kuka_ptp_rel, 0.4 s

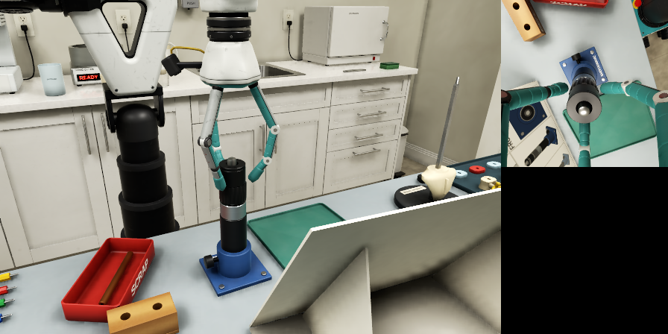R joints 100 15 -99 118 94 -81 -26, 433 88 189, 0 0 -100, -61 80 0, 50, tips 0 -32 200, 27 15 199, -27 16 199. Torso joints 374. Base. Camera 927 -98 432, -84 37 -40, 40 91 0

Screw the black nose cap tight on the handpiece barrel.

PTP_REL {A1 -0.09, A2 0.27, A3 1.01, A4 0.13, A5 0.29, A6 -0.85, A7 -44.58}
SET_torso({t1 -4.6})
